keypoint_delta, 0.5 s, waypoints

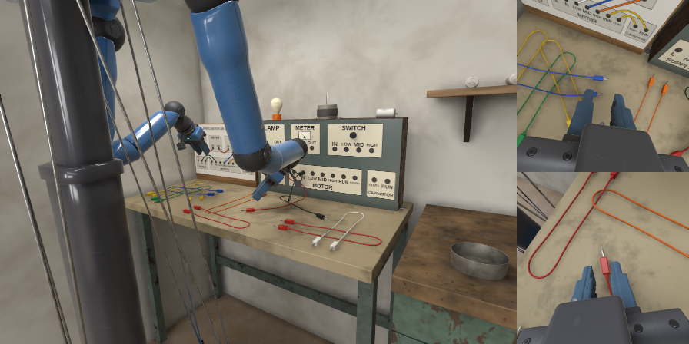R -21 309 1005, -67 74 0, 0 0 100, 24. L -238 160 1183, 28 74 61, 91 0 -42, 26. Base. Camera 373, -1 22 98, 100 5 0

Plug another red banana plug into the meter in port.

R478542502502500497501500497 L500500500 B500500500
